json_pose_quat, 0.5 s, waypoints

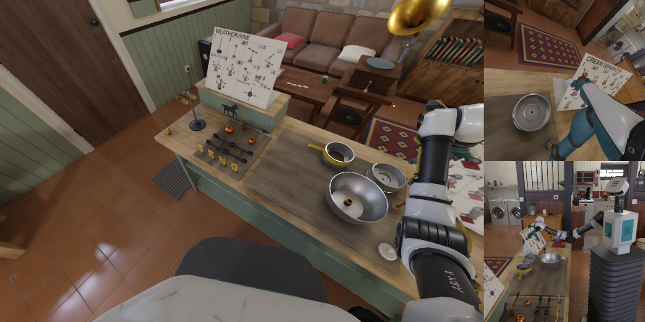R 525 -555 221, -3 7 -100, 42 -90 -8, 96, tips 15 -36 106, 21 129 107, 4 131 108, -12 131 104, -31 125 83. Base. Camera 86 8 677, 59 11 -80, 17 -99 -1
{"arm": {"position": [0.525, -0.555, 0.221], "rotation": [0.038, -0.975, -0.218, 0.008], "gripper": 0.096, "thumb": [0.015, -0.036, 0.106], "index": [0.021, 0.129, 0.107], "middle": [0.004, 0.131, 0.108], "ring": [-0.012, 0.131, 0.104], "little": [-0.031, 0.125, 0.083]}, "base": [0.000, 0.000, 0.000]}

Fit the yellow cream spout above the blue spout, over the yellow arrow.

{"arm": {"position": [0.524, -0.556, 0.221], "rotation": [0.037, -0.975, -0.218, 0.007], "thumb": [0.015, -0.036, 0.105], "index": [0.021, 0.129, 0.108], "middle": [0.004, 0.131, 0.107]}, "base": [0.008, 0.053, 0.162]}
